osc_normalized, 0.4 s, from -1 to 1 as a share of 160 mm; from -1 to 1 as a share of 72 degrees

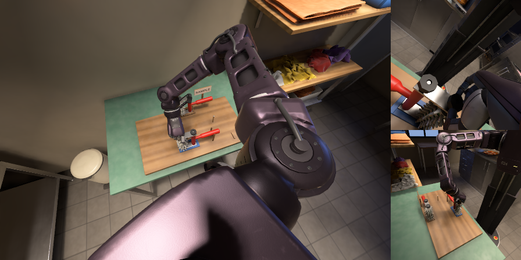R 350 -166 147, 0 -1 -100, -90 44 -1, 12, tips 14 22 90, 15 56 91, 6 37 55, -8 34 50, -18 33 45. Base. Head -39 62. Camera 102 -44 710, 37 -30 -88, -64 -77 0

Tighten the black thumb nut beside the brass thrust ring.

[0.007, 0.000, -0.002, 0.000, 0.000, -0.610, 1.00, 0.005, -0.003, -0.007, 0.000, 0.000, 0.000, 0.000, 0.003, -0.010, 0.001, 0.005, -0.012, -0.002, 0.007, -0.009, 0.000, 0.000, 0.000, 0.000, 0.000]
